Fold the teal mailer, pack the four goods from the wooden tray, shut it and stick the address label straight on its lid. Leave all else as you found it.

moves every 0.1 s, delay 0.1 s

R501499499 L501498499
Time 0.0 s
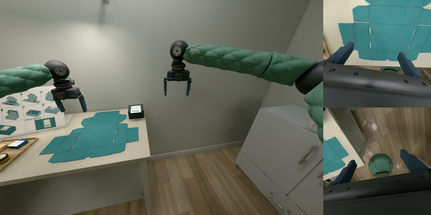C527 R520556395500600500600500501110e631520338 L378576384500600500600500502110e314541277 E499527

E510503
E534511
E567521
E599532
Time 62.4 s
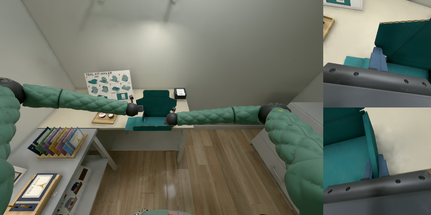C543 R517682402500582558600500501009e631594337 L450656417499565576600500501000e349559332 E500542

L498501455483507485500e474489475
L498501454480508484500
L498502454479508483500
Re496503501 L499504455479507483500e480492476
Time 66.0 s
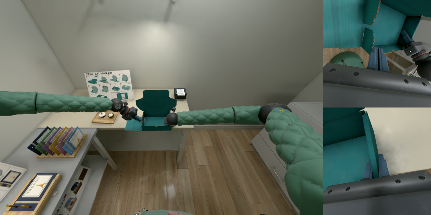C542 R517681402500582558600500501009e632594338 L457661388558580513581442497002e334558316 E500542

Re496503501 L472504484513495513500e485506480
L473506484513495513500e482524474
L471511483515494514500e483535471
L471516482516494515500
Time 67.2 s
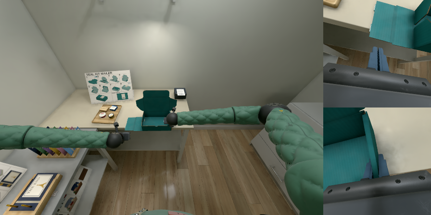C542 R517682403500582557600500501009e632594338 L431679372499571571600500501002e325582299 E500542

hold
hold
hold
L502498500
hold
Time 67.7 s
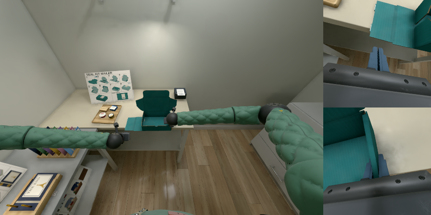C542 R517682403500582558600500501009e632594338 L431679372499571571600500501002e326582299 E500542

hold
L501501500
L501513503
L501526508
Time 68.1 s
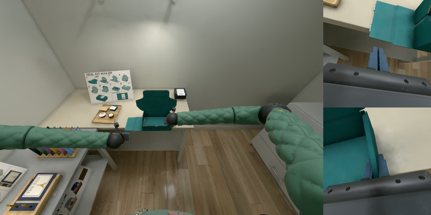C542 R517682403500582558600500501009e631594338 L432680373499571571600500501002e326582300 E500542

L501530514e515516515
L501525520e516511518
L501514526500499500500e514505518
L499502526501499500500e510501514
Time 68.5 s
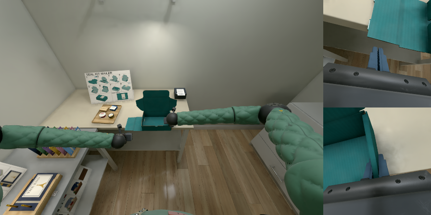C542 R517682403500582557600500501009e632594338 L432692380499571571600500501002e330588304 E500542

L495488517504500500500e501496504
L490478507507500500500
L491473500508500499500
L495471500509500498506
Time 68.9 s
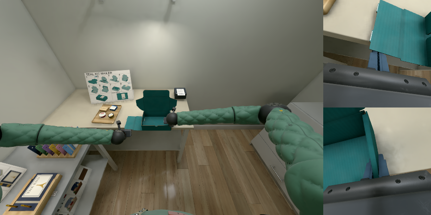C542 R517681402500582558600500500009e631594338 L429686386499566575600499502002e330586304 E500542

L501470500509499495500e494496492
L505471501508498493512
L509470500507497491500
L511472499505496489515
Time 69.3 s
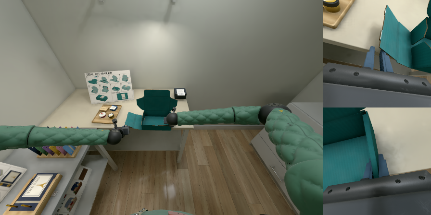C542 R517682403499582558600501500009e632594338 L429675387502556583600491504014e326584299 E500542

L515474499504495487500
L519477499503494485516e504504505
L522480498502494484500
L522482499501493484516
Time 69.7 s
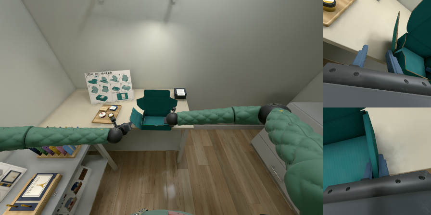C542 R517681403500582558600500500009e632594338 L436664387506551586595471510045e325585297 E500542

L525487498500493483500
L527492499499494484508e512513512
L529496500499495486500e515514516
L528498503500496489504e517515517
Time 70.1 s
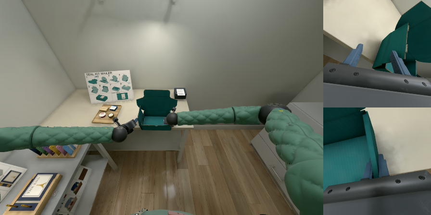C542 R517682403499582558600500500009e632594338 L446660387510550586584450520069e328590300 E500542

L526502508500496490500e518516518
L521504514500496491505
L518507519500496493500
L517509521500497494500
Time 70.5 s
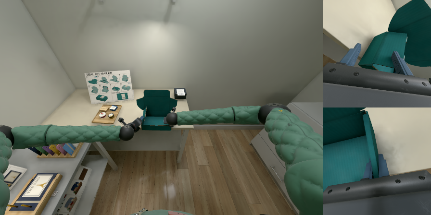C542 R517682403500582557600500500009e631594338 L456662391512549586575438525077e334596306 E500542

L516511521501498496500e520514517
R500500499502499500500 L515513518501499499493e520511518
L514515514500501503500
L511515510500504507485
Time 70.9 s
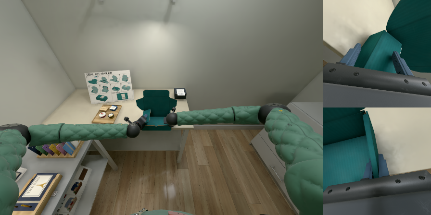C542 R517682403500582558600500500009e631594338 L462667400512547587571435526071e341601312 E500542

L506512504499506512500
L503510500497508516492e510490516
L502509500496509517500e510486518
L502508499496508517491e511486518
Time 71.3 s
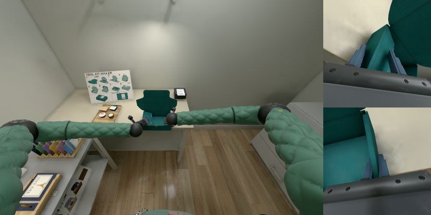C542 R517682403501582558600499499009e631594338 L464672402510552585584450520055e346600317 E500542

L501509499495508518500e511486518
L501510498494508518487e512487518
L499510497493508517500e512485518
L500508496492508517490e511483518
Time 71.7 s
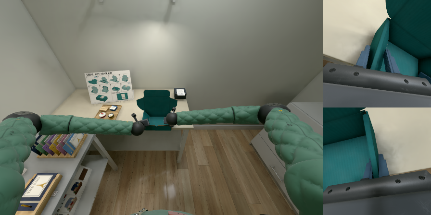C542 R517682403501582557600499499009e631594338 L463676402505559580596475513035e349594324 E500542

L496503497493508517483e510482516
L496499498494508516490e510482515
L495497498495505510490
L495496498495502505490
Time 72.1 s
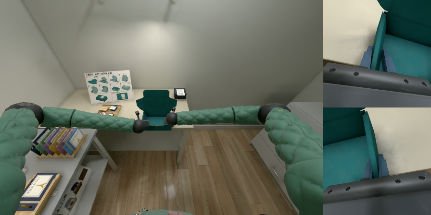C542 R517682403500582557600500500009e630594338 L462677401500566575600497502023e352586330 E500542

R500500499 L496496499496500502490
L497496499497499502490
L499496500497498502500
L500496500
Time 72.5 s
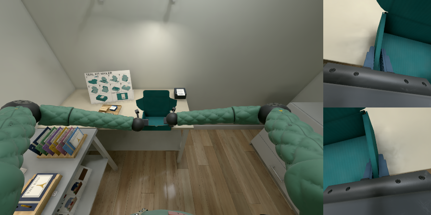C542 R517682402500582557600500501009e631594338 L461676400500570572600499501014e351583330 E500542

L500496500498499501495
L500496499498500501500
L500496499
hold
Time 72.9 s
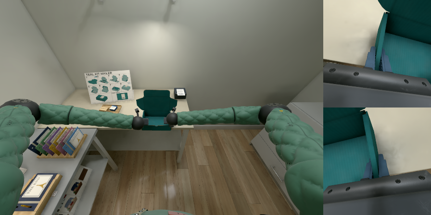C542 R517682402499582557600501500009e631594338 L460675400500571570600500501010e351582330 E500542

hold
hold
L501504500496499500500
L500509501492499500500
L500511502490499500500e510495510
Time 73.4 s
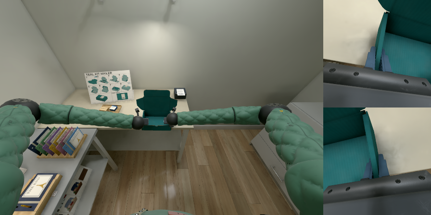C542 R517682402500582557600500500009e631594338 L460676401499573569600500501010e352582330 E500542

L500512502490499501500
L500513502
L500513503497499501500
L500512502
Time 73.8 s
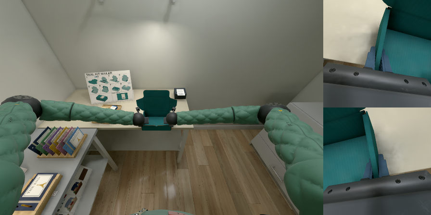C542 R517682403501582557600499500009e631594339 L460679402500580560600500501010e353579333 E500542

L500509501
L500509501
L500510501
L500511502
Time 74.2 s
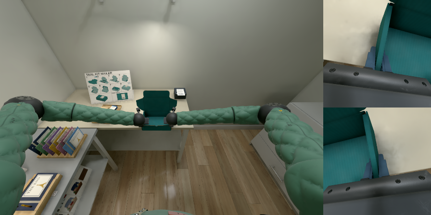C542 R517682403501582557600499500009e631594339 L460681402499581559600500501010e354581333 E500542

L500512502
L500512502
hold
hold
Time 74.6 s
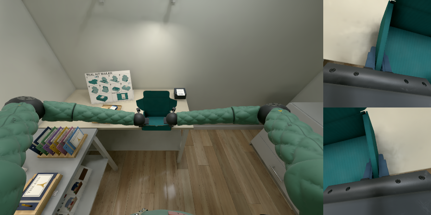C542 R517682404501582558600499500009e631594339 L460682402499582558600500501010e354581334 E500542

L500511503
L500509503
L500506503
R499499499 L500503503
L500500503
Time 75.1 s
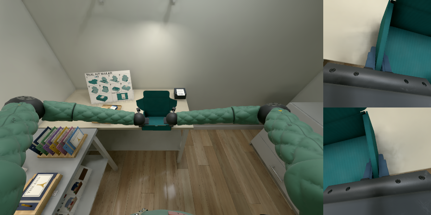C542 R517682403501582557600499500009e631594339 L460682402499582557600500501010e354581334 E500542

R499498499 L500498503503499500516
hold
hold
hold
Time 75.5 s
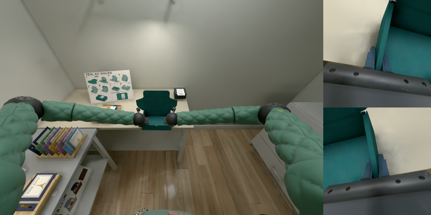C542 R517681403501581558600499499009e631594338 L460681402500582558600500501022e354581332 E500542

R499499498
hold
L500491496e503497503
R499499498 L500474491e499487502
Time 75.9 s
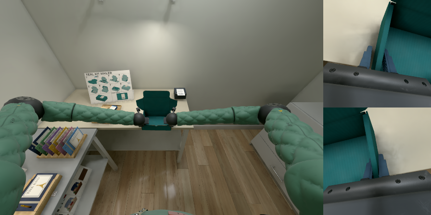C542 R517681403501581558600499499009e631594338 L460681402499581558600500501026e354581332 E500542

L497458488e491480497
L490450486e483474491
R500499503 L476452488498500500500e476472483
R500499510 L460466493494500501500e470472476
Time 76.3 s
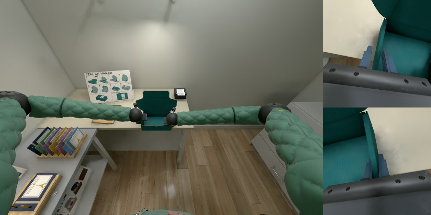C543 R517681402500581558600500500009e631594337 L457663397499581559600500501026e348572329 E500542

R500499518 L447477498491500500540e468474470
R500499524 L441483500488501500540e467476466
R501499527 L441485501487501500540e472479468
R502499526e492501505 L442485501487501501540e477481471
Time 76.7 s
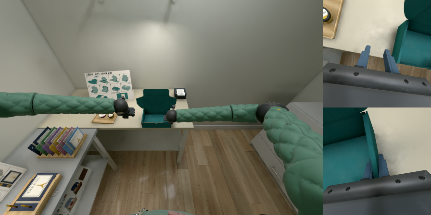C542 R517681411500582558600500501009e629593340 L435654396500588547600500500045e334561316 E500542

R502499523e488498508 L443484501487501501540e480484473
R501499517e489499507 L443484501487501500536e483487475
R501499511501500500517e492502504 L443484500487501500500e486489477
Re493503503 L443485500488501501500e489492481
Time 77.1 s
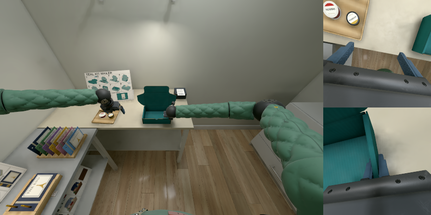C542 R517681420500582558600500501009e627592342 L411648397500595530600500499110e324553302 E500542

R502499501 L442484500487501501500e491494484
Re495503502 L443484500487501501500e494495489
R501495498 L450486500487501500500e498496496
R501486495 L459488501488501500500e503497505
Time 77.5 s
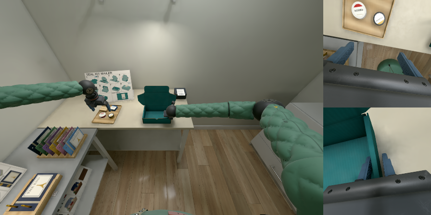C542 R517681421500582558600500501026e627591342 L386642397500599512600500497110e318549292 E500542

R501476493 L472491500490501501500
R501469490e503488502 L488495499
R502464490e504483502
R504463491e506482501
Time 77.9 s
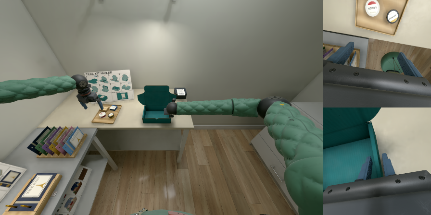C543 R517671417500581558600500501026e630588341 L376640398500600500600500496110e318548290 E500542

R509464494500493500500
R514465498501481501500
R520469502501473501500e534471482
R524471505501470501500e533467481
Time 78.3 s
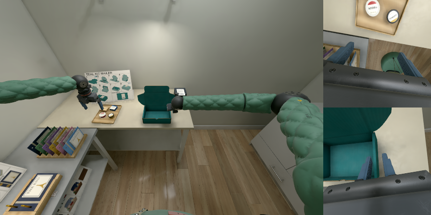C542 R521658416492581558599500513026e638578338 L377640398500600500600500496110e318548290 E500542

R525471507501470502514e528467482
R525473508500470502500
R521475510501472501500
R516478513501475501500e504467499 Le504501508
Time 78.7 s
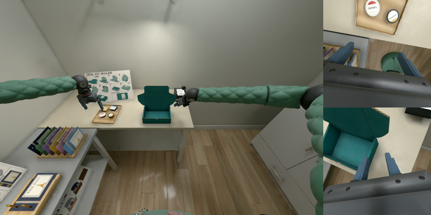C542 R531645419464580548581501558040e652564329 L376640398500600500600500496110e317548291 E500542

R512481515500478501500e497471505
R509482518501480501500e494485507 Le504503508
R506484519501479501500e493505507
R503486520501478501500e491528508
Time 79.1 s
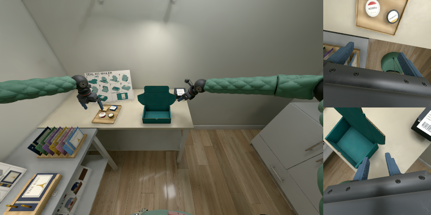C542 R536638426450579536559501581040e654552328 L376640398500600500600500496110e317547291 E500542

R501486520501476502500e488544509
R500488519501473502500e480541515
R500491516501471501500e472530522
R498491515501470501500e467522525
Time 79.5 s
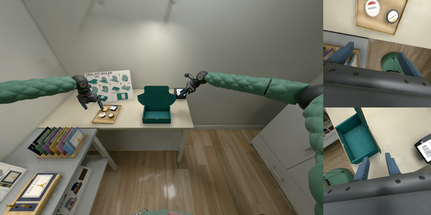C542 R535633435439578515526501597040e651564330 L376640398500600500600500496110e317548290 E500542

R499492510501478501500e471515522
R500496503501490501500
hold
hold
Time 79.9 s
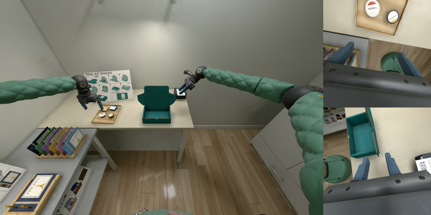C543 R535631439436577500500501600040e644569335 L376640397500600500600500496110e317548289 E500542

hold
hold
hold
R501500499 L499499499
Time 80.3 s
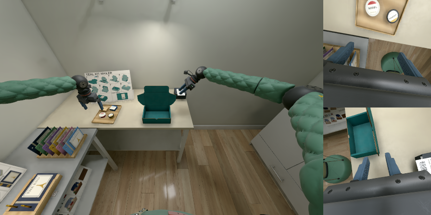C542 R535631439436577500500500600040e643569336 L376640398500600500600500496110e317548290 E500542

hold
hold
L501500501501500500462
L496511510505499500500
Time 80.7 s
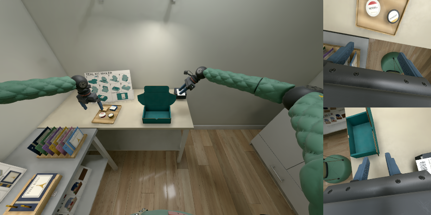C543 R535631439436577500500500600040e644569335 L376640397500600500600500496110e317548290 E500542

L491523519510498500500
L488532526512497500500
L486535530512497500500
L488532527512498500500
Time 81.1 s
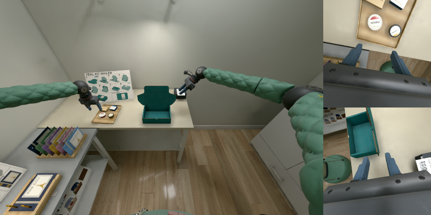C542 R535631439436577500500500600040e643569336 L371651407500599514600500499072e318552291 E500542

L491524521511498500500e508510515
Re493506504 L495513511508499500500e506506511
hold
L501498499501500500500
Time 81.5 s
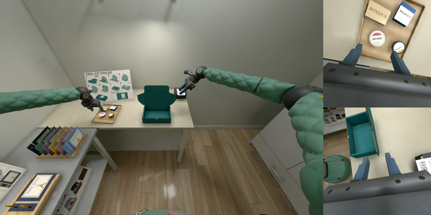C543 R536631438436577500500500600040e644570335 L368660414499597526600500501072e319555293 E500542

hold
L501501500
L500517505
L500534509
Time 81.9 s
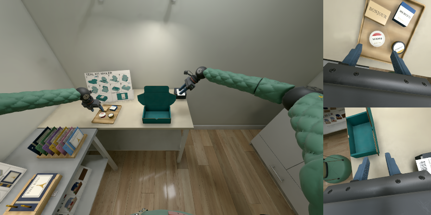C542 R535631439436577500500500600040e644570335 L368662415500597526600500501072e319556294 E500542

L501541510
L501536509e518517528
L501528507
L501517505
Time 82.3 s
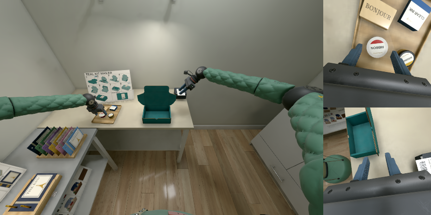C543 R535631439436577500500500600040e644569335 L368678419500597526600500501072e324561301 E500542

L501508501
hold
hold
L501498499500500500460
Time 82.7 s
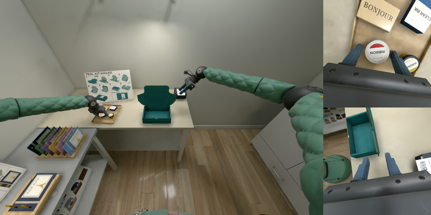C543 R535630439436577500500500600040e644569335 L368682421500597526600500501072e326564304 E500542

L501498499500500500460
L501498499500500500460
L501498499500500500490
L501496499500500500490
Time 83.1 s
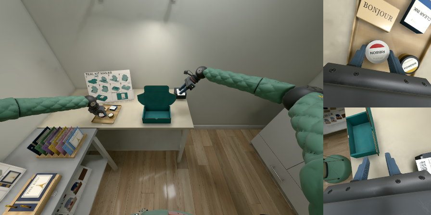C543 R535631439436577500500500600040e644570335 L368682421500597526600500501052e326564304 E500542

L501488498500500500490
L500480498
L500475499
L501476499e502493503
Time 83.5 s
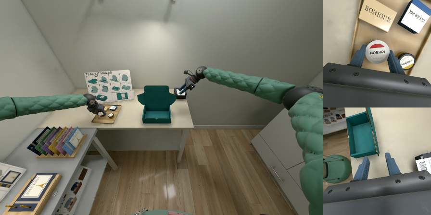C543 R535631439436577500500500600040e644570335 L367677420500597526600500501052e325562302 E500542

L502483500
L501493499
hold
hold
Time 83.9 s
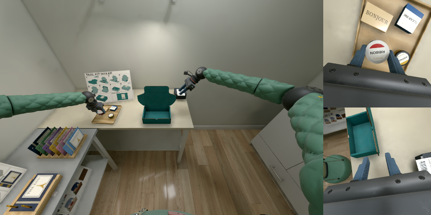C542 R535632439436577500500500600040e643570335 L367673421500597526600500501052e324561301 E500542

hold
R501498499
L502497498
L502496498
L501497498
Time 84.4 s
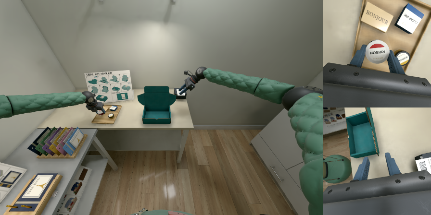C543 R535631439436577500500500600040e644570335 L368673420500597526600500501052e324561301 E500542

hold
hold
hold
L518482499
L536466500
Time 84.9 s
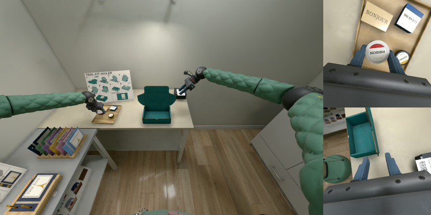C543 R535632439436577500500500600040e643570335 L368672420500597526600500501052e324561301 E500542

L551461500e513489521
L557467500e517490526
L562478501e522493532
L564489500e527498537
